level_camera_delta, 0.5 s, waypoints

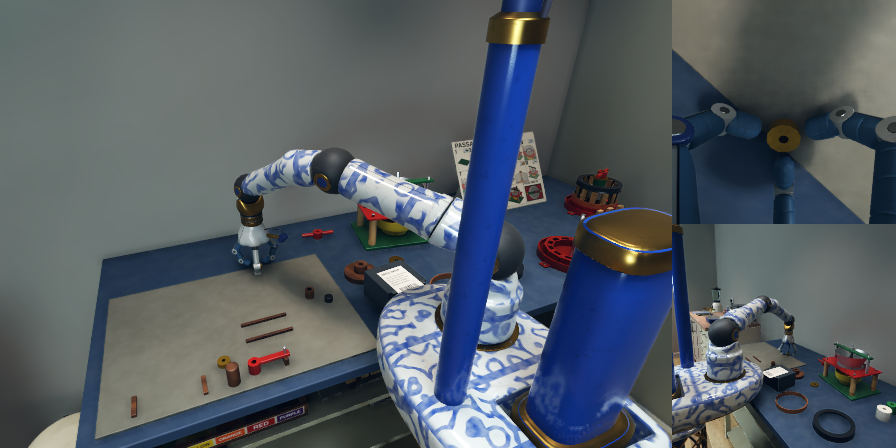R -229 671 1000, 0 100 1, -73 1 -68, 39, tips 0 -29 132, 23 14 131, -23 13 131. Base. Camera 686, 0 47 88, 100 0 0

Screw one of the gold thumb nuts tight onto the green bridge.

R501504500500500500502t500502501i500500501m499501501 B500500500
